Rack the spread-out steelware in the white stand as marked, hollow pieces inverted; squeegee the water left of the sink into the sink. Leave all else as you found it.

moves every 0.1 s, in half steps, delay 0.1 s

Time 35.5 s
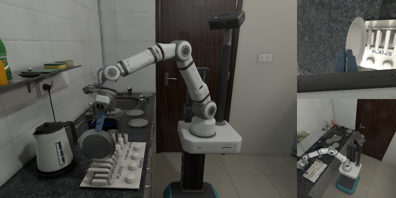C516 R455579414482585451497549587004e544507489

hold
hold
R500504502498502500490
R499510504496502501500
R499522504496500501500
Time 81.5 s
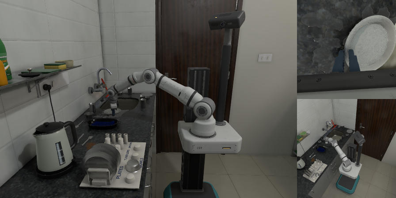C516 R429641620490595531474468591009e510550560

hold
R500496500
R502484500
R502464500
R501450498498500499497
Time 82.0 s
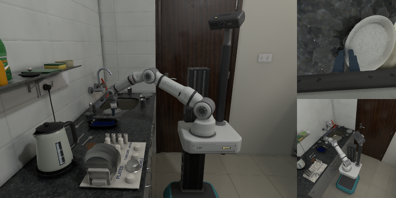C516 R430638620491595531474468591009e511548560

R500444498
R500440500500500500500
R500440500
R501442496
R501444485496502499497
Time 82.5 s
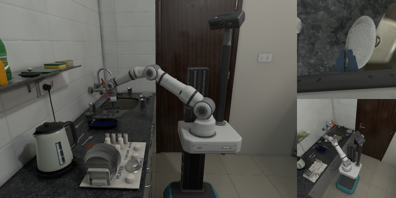C516 R430623620491595531474468591005e514542558

R503442470491504498500
R508442440487506497500
R511444411484508494505
R512446388482508494500
R513450377482508494500
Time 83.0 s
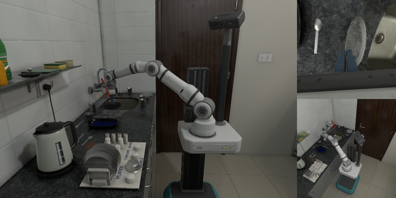C516 R432608605495598521478479595004e517532551

R516456373482508494500
R515458369482508494500
R515460369482508494500
R515460369485508496500
R515462369485508496500
